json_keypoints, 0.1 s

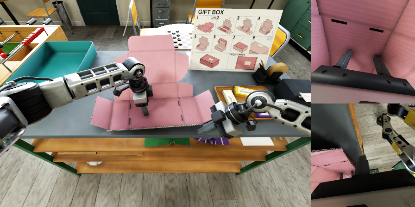R 352 -173 879, -3 57 -82, -100 -5 0, 0. L 487 43 856, 1 -14 -99, 100 5 0, 65. Base. Head 0 52. Camera 114 0 1347, 62 0 -78, 0 -100 0
{"right": {"points": [355.2, -241.4, 977.7, 361.5, -172.2, 879.4, 341.5, -173.2, 879.4]}, "left": {"points": [486.1, 60.1, 974.8, 529.5, 44.8, 856.1, 444.8, 40.7, 856.0]}, "base": [0.0, 0.0, 0.000], "head": [0.000, 0.901]}

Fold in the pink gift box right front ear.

{"right": {"points": [395.1, -243.3, 983.7, 399.7, -173.9, 885.4, 379.7, -175.5, 885.4]}, "left": {"points": [483.8, 60.9, 964.8, 526.0, 45.6, 845.6, 440.8, 42.5, 846.4]}}
